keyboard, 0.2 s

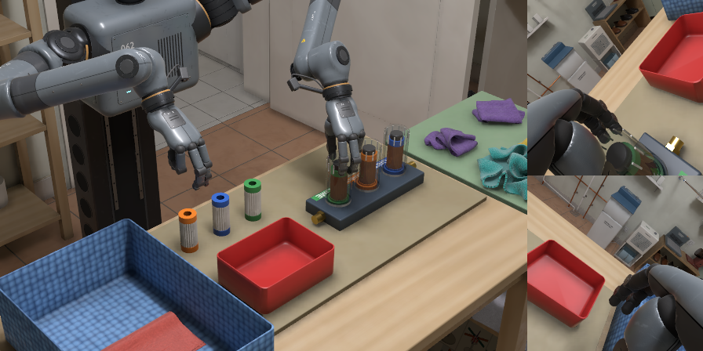R -153 920 1448, 0 100 -1, 65 0 -76, 66, tips 17 5 124, 27 87 125, 6 88 124, -13 40 67. L 158 1010 1631, -2 100 0, -37 -1 93, 50, tips 17 -14 124, 27 -80 124, 6 -81 124, -13 -42 57. Base. Camera 1990, 0 54 84, 100 1 0

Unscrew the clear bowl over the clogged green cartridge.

R> d1 L> q20 x15
